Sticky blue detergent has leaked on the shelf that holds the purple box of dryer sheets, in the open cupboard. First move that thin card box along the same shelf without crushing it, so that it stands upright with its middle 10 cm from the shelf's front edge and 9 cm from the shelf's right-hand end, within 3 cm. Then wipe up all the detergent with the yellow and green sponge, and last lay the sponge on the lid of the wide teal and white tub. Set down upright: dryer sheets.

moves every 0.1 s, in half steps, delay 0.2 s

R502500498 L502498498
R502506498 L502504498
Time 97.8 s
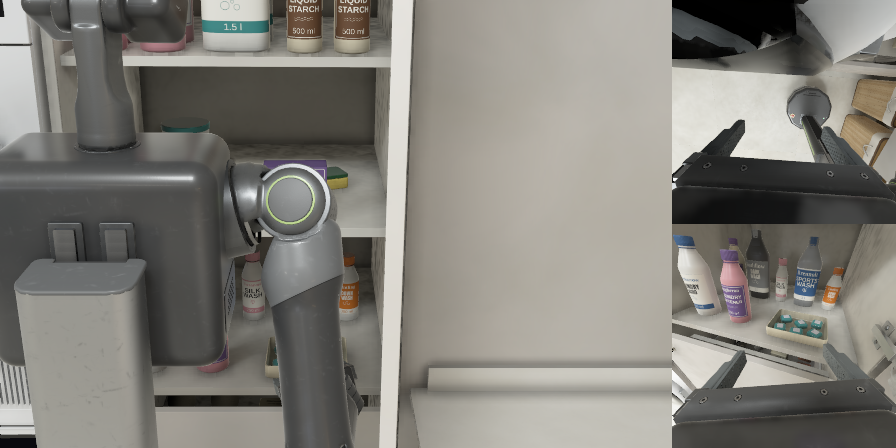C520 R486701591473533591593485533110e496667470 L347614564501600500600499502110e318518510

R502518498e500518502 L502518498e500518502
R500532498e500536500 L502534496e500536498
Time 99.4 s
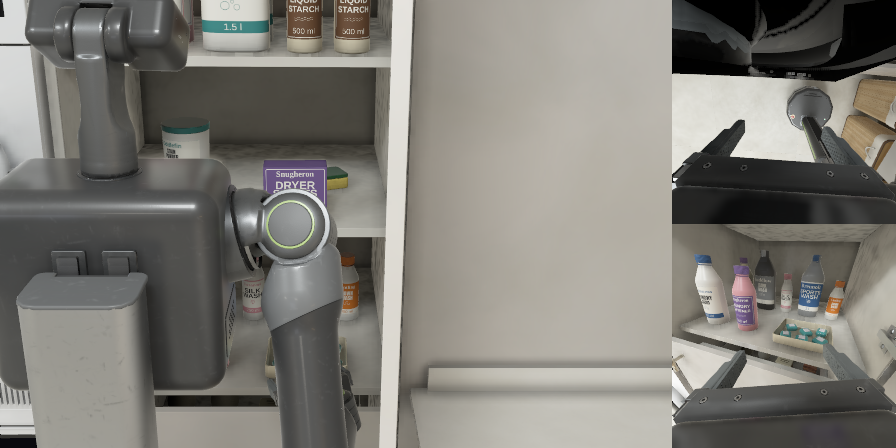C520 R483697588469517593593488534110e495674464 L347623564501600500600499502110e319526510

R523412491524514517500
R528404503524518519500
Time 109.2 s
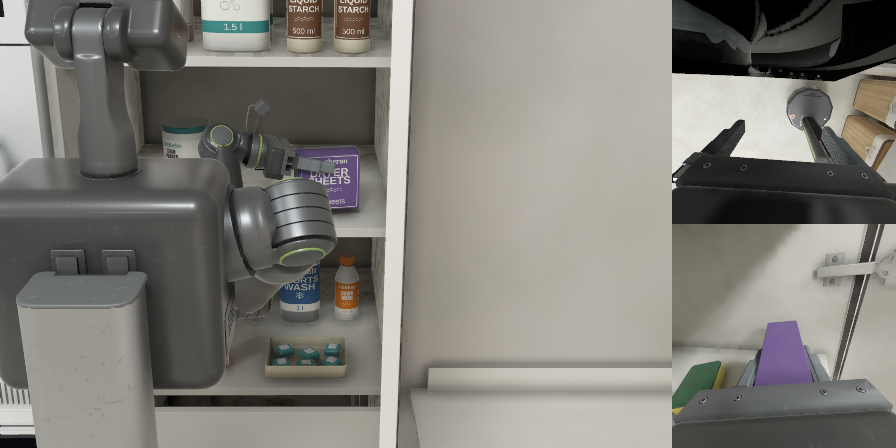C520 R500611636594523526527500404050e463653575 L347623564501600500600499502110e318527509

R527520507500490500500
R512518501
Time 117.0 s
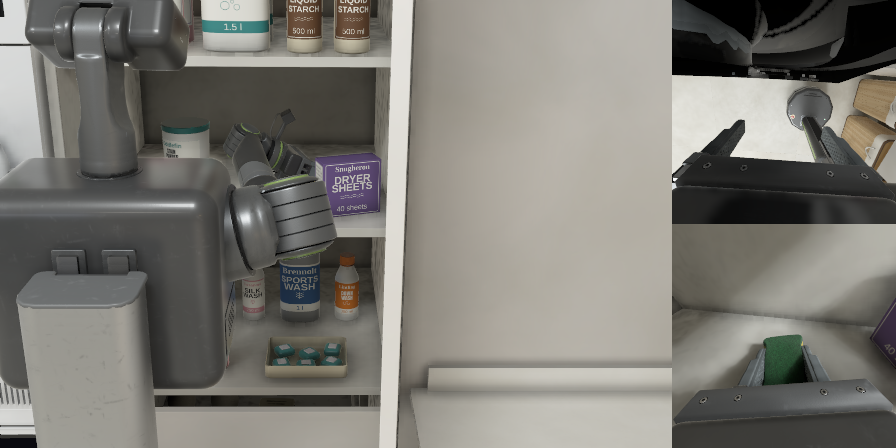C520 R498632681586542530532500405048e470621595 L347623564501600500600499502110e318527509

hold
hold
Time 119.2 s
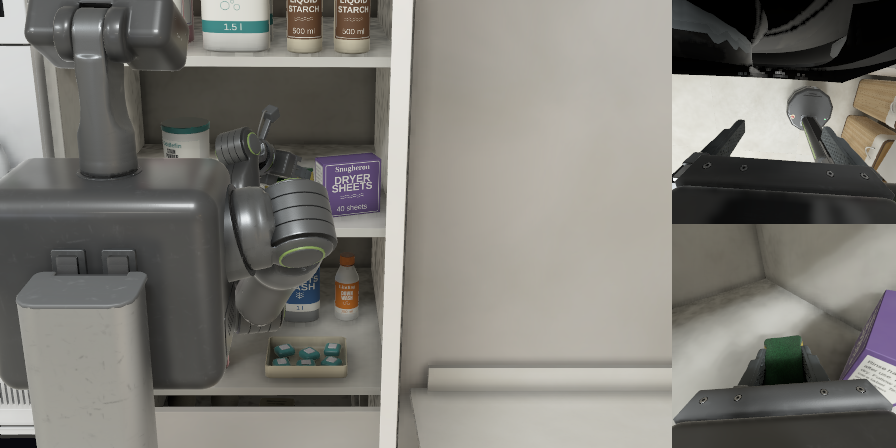C520 R478624655540544580589501455047e465659570 L346623564501600500600499502110e318527509

R508526479502488498500
R506530483500492500500
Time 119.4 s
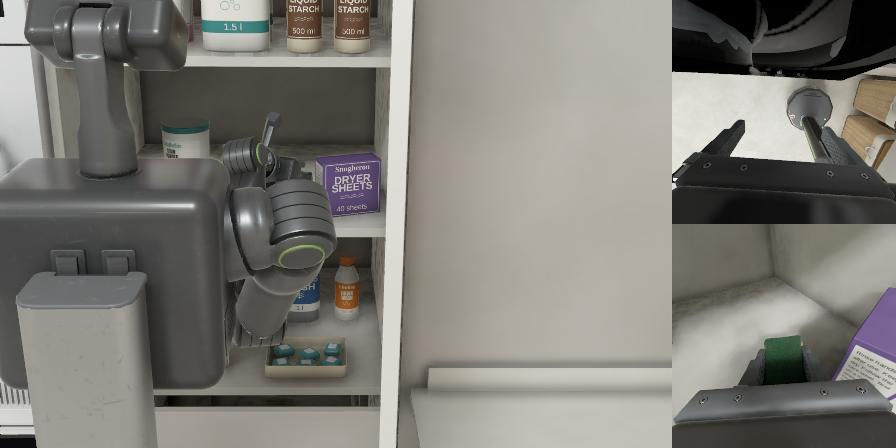C520 R478626652535542584592500462047e466663566 L347623564501600500600499502110e318527509

R507530491
R509524507500504500500
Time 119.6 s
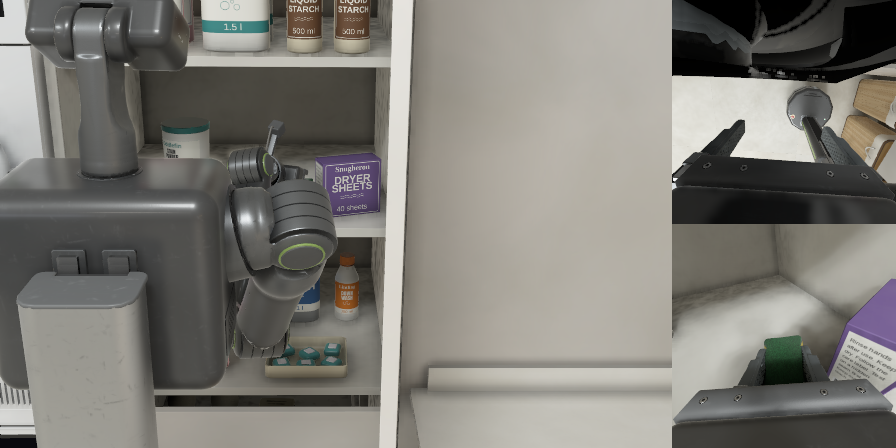C520 R479629651532542585594500465047e467666562 L347623564501600500600499502110e318527509

R509514525500508500500
R504508540500508500500
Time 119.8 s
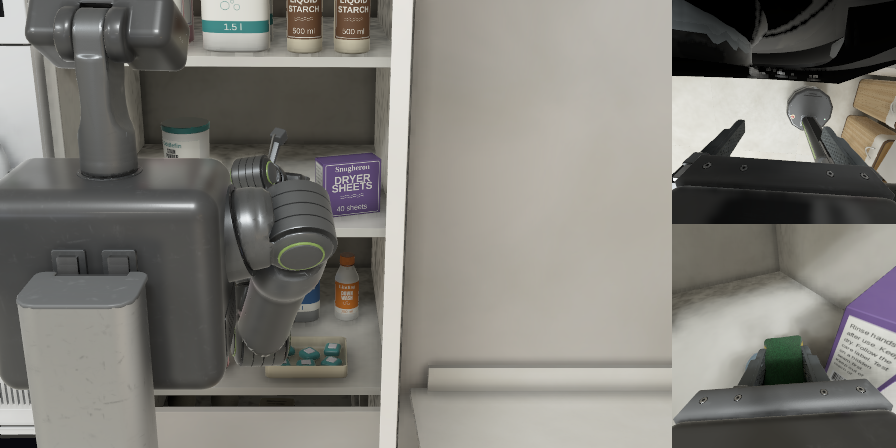C520 R480632651533542585593500464048e468667561 L347623564501600500600499502110e318527510

R499506548500506500500
R492504551
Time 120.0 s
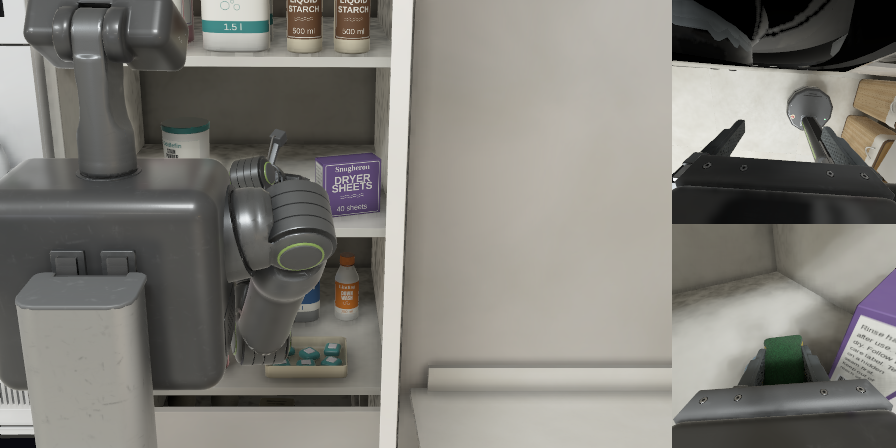C520 R480632655535542584592500461048e468665563 L346622563501600500600499502110e318527510

R485504550
R474502539500494500500
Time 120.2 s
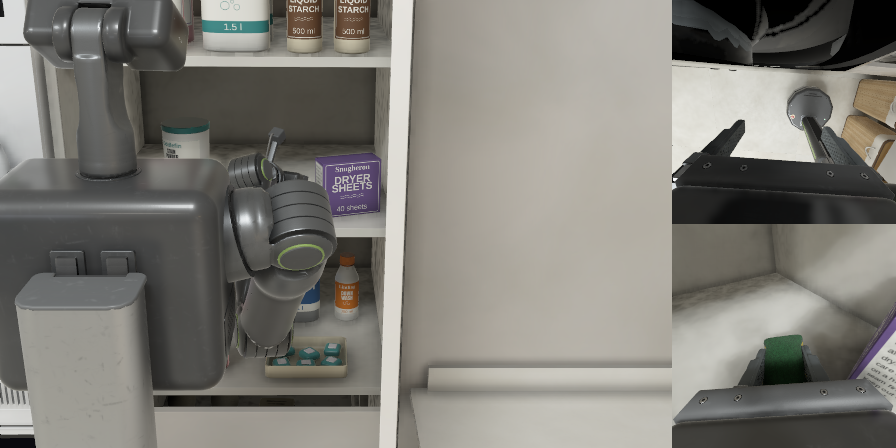C520 R479632661537542583592500460048e469663566 L347623564501600500600499502110e318527510

R465502526500488500500
R463502510500484502500
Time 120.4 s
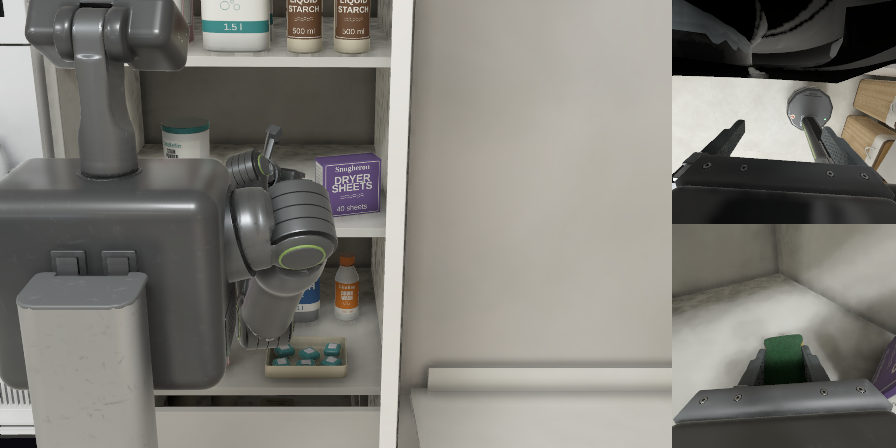C520 R476633665535542584592499461048e468661568 L347623564501600500600499502110e318527510

R465502496500482502500
R472502481498482502500
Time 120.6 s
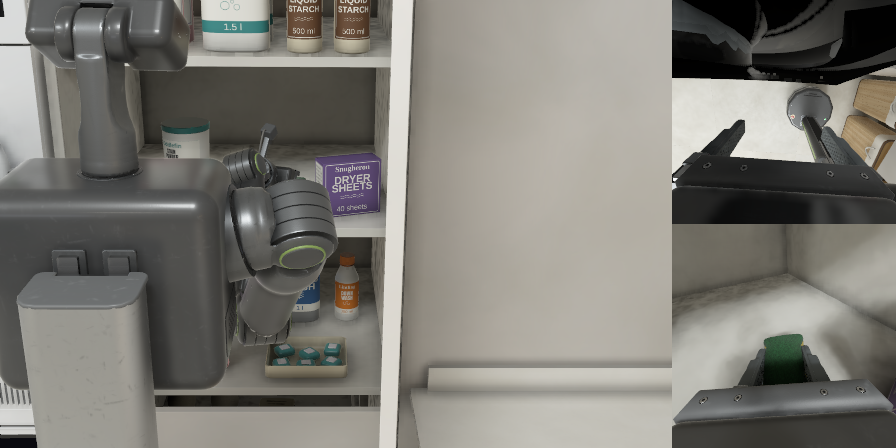C520 R472632667531542586594500467048e467661569 L347623564501600500600499502110e318527510

R476502468498482500500
R487502457500486500500
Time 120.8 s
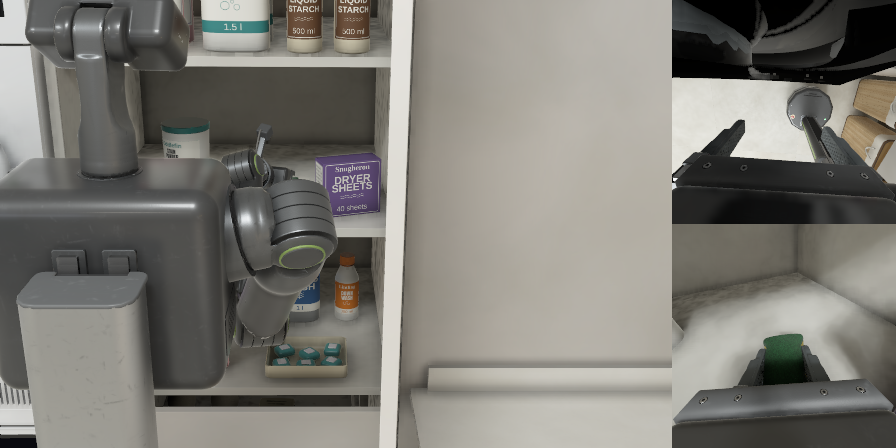C520 R469632666526542587596500471048e467661568 L347623564501600500600499502110e318527510

R500502448500492502500
R510502445498496502500
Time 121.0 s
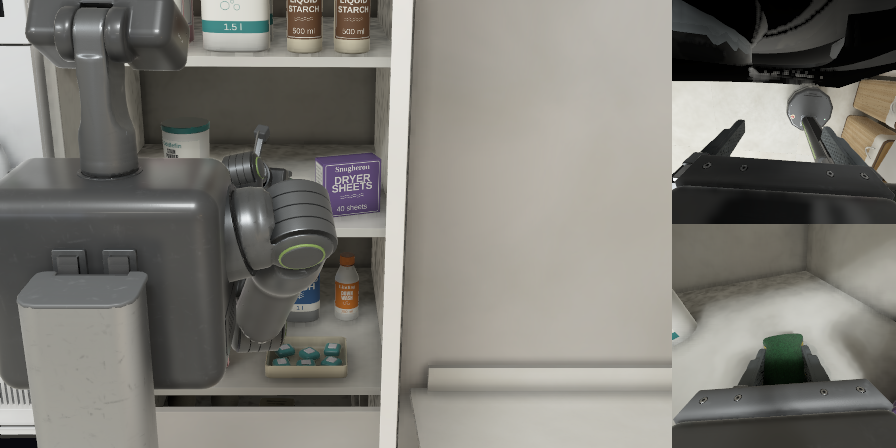C520 R467632662520542589598500478048e465664564 L347623564501600500600499502110e318527509

R518502446498498500500
R529504453498504500500
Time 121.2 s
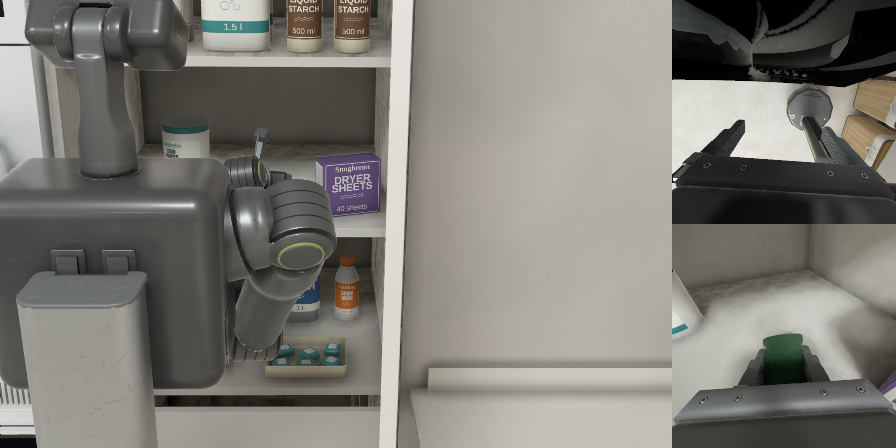C520 R467632656518542589598500480048e464666561 L346623564501600500600499502110e318527509

R536504462500510500500
R540502478500514500500
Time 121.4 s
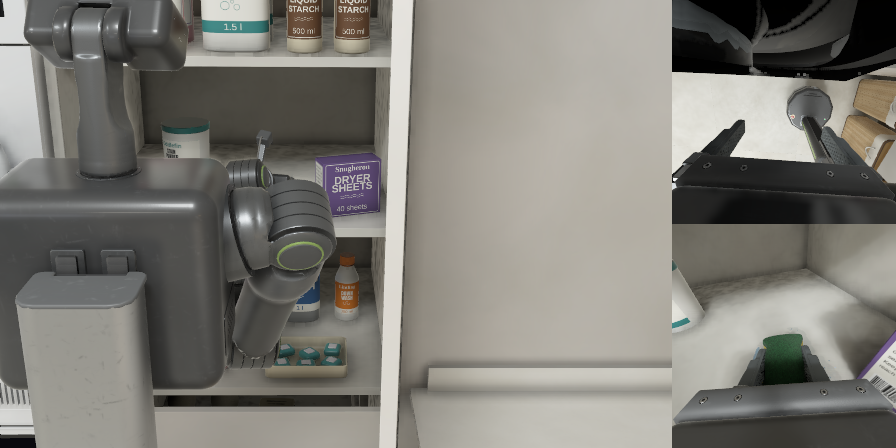C520 R469632652518542589598500480048e464667559 L346623564501600500600499502110e318527509

R540502494498516500500
R539502510498518500500
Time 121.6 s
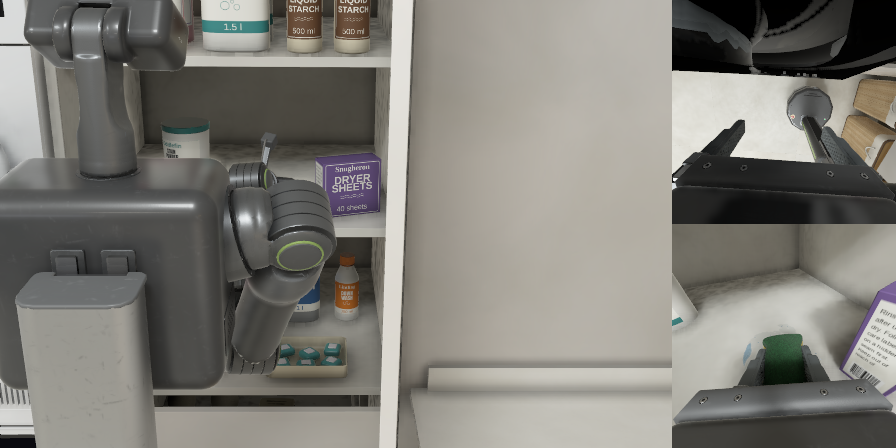C520 R473632648523541588597501475048e464669557 L346623564501600500600499502110e318527510

R534504520498518500500
R524504534500516498500
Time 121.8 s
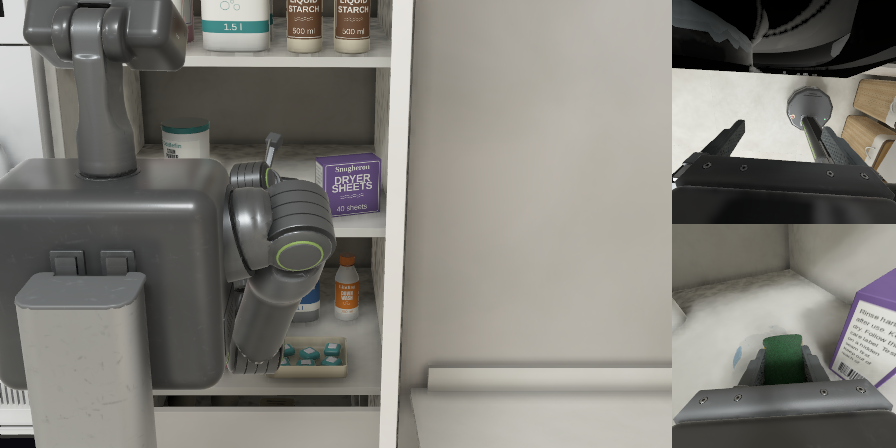C520 R476632649527542587596501470048e465668558 L346623564501600500600499502110e318527510

R511502545500512498500
R499502550500508500500
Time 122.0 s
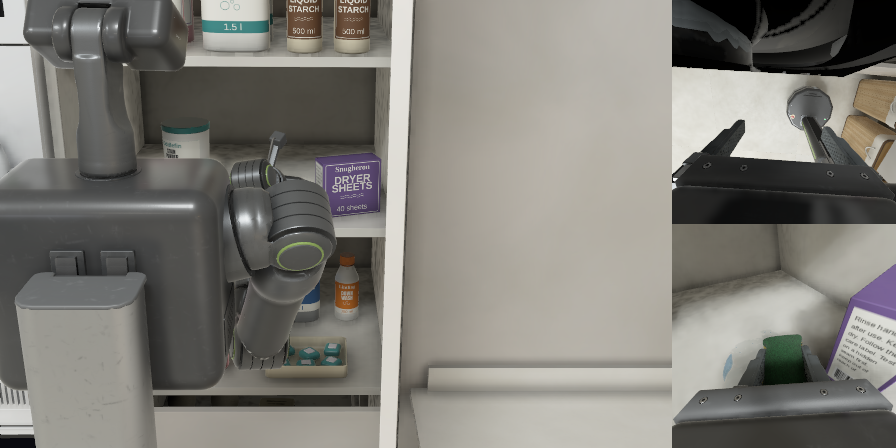C520 R479632653533542585593500463048e468667561 L347622564501600500600499502110e318526510

R494502551
R483502548500500500500
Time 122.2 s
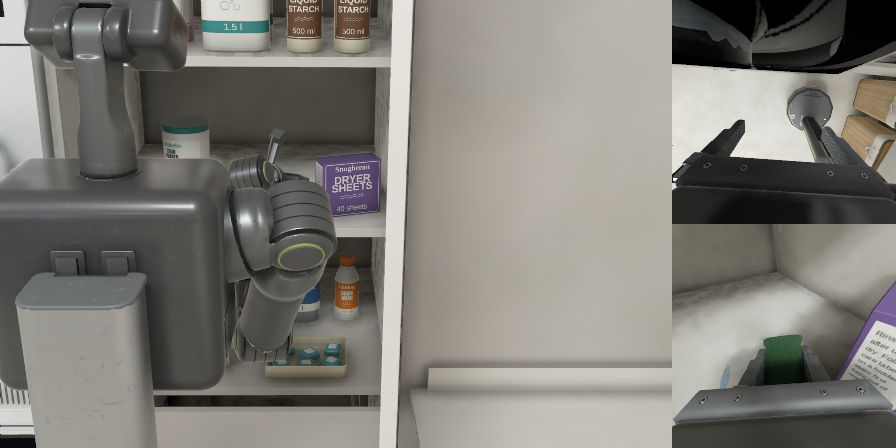C520 R479632658536542583592500460048e469664565 L347622564501600500600499502110e318527510

R474502541498494500500
R467502526500488502500
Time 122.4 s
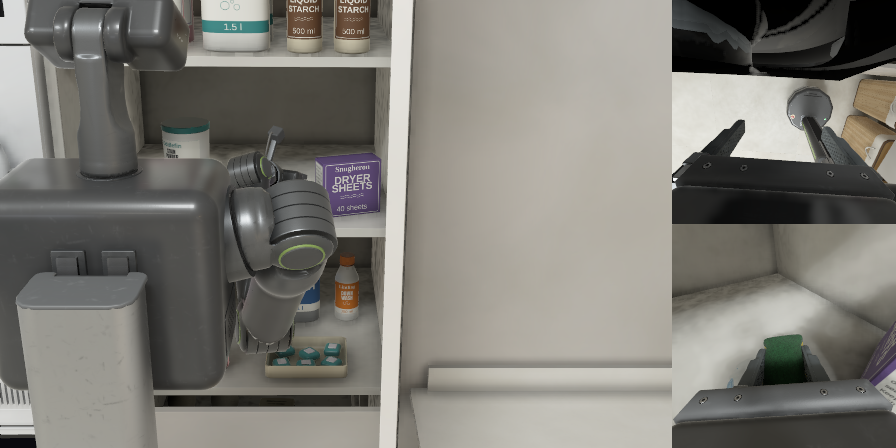C520 R478632663536542583592500460048e469662568 L347623564501600500600499502110e318527510

R465502508500484502500
R465502494500482500500
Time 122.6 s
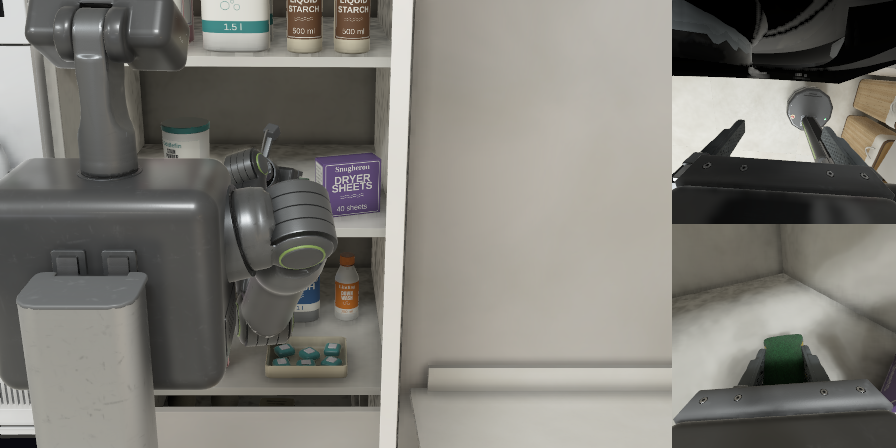C520 R474632667533542585593500464048e468660569 L347623564501600500600499502110e318527510

R470502483500482500500
R478502468500484502500
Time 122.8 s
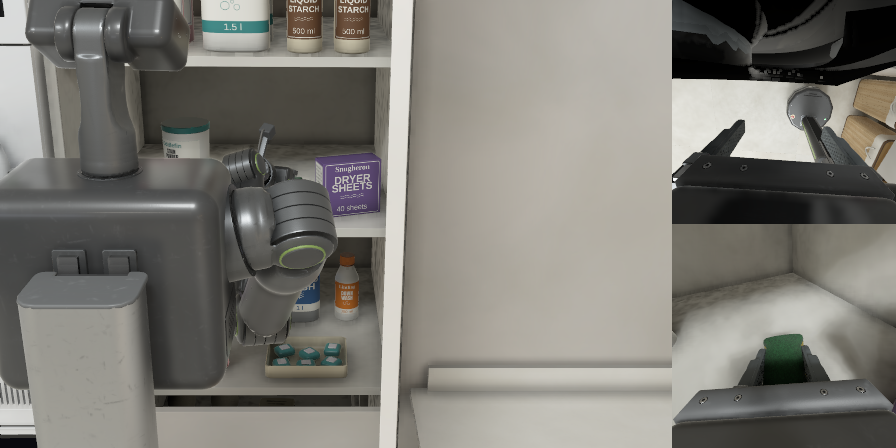C520 R470632667528542587595500470048e467661568 L347623564501600500600499502110e318527510

R487502455498486502500
R498504448498490500500
